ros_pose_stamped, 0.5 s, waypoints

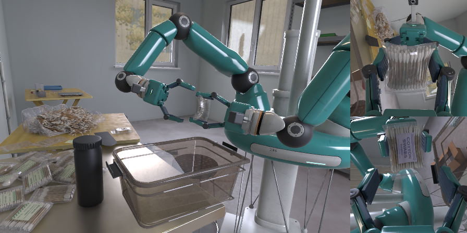R 419 -315 246, 11 97 -21, 22 -23 -95, 86. L 451 -270 246, -9 -99 10, -25 12 96, 57. Camera 1007 -103 356, -90 -38 -23, -39 92 4
right_pose: {position: {x: 0.4195, y: -0.3152, z: 0.2458}, orientation: {x: -0.776, y: -0.053, z: -0.111, w: 0.618}}
right_gripper: {position: 0.0861}
left_pose: {position: {x: 0.4512, y: -0.2701, z: 0.2464}, orientation: {x: 0.659, y: -0.118, z: 0.066, w: 0.740}}
left_gripper: {position: 0.0571}

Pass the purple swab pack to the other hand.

right_pose: {position: {x: 0.4222, y: -0.3416, z: 0.2321}, orientation: {x: -0.847, y: 0.037, z: -0.101, w: 0.521}}
left_pose: {position: {x: 0.4595, y: -0.2296, z: 0.2375}, orientation: {x: 0.775, y: -0.147, z: 0.049, w: 0.613}}
left_gripper: {position: 0.0570}
